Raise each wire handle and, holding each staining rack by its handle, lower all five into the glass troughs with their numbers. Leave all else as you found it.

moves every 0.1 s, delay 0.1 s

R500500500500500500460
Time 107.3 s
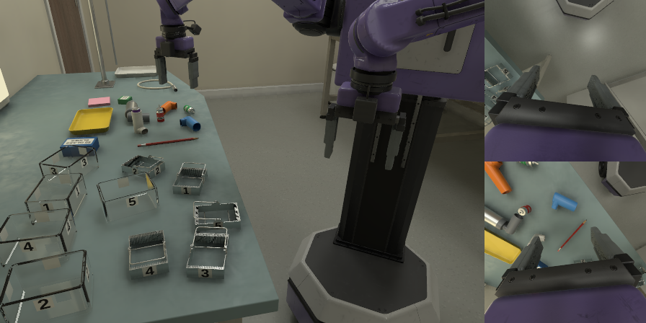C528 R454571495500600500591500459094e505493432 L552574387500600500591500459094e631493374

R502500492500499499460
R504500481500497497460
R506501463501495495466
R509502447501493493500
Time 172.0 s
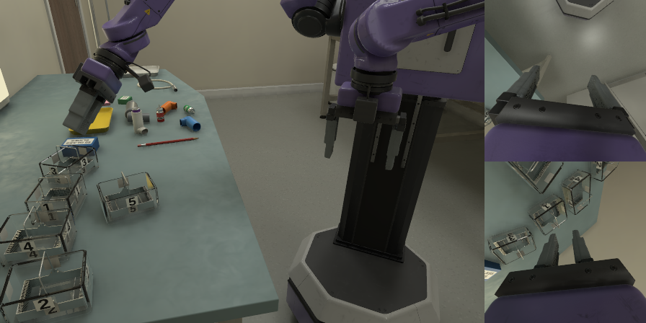C528 R418567404458573446509444417030e499472459 L552574387500600500591500459094e631493374

hold
hold
hold
hold
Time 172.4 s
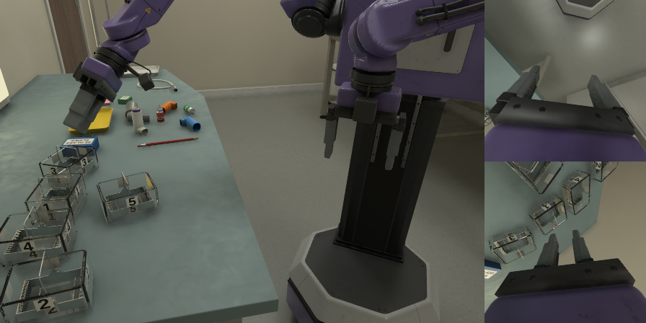C528 R419567404458573446509445417030e500471459 L552574387500600500591500459094e631493374

hold
R500500500
hold
hold
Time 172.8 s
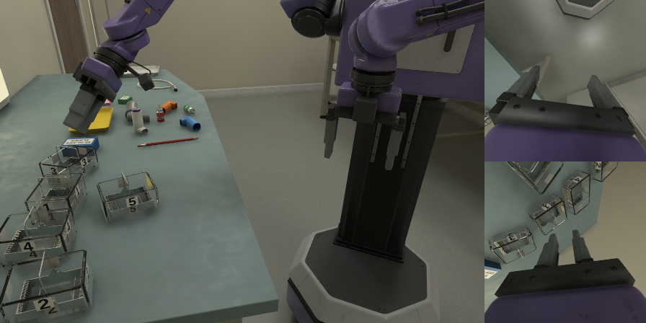C528 R418567404458573446510445417030e500471459 L552574387500600500591500459094e631493374

hold
hold
hold
hold
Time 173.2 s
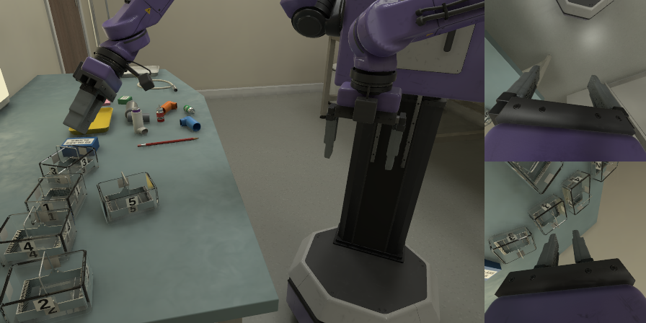C528 R418567404458573446510445417030e500472459 L552574387500600500591500459094e631493374

done
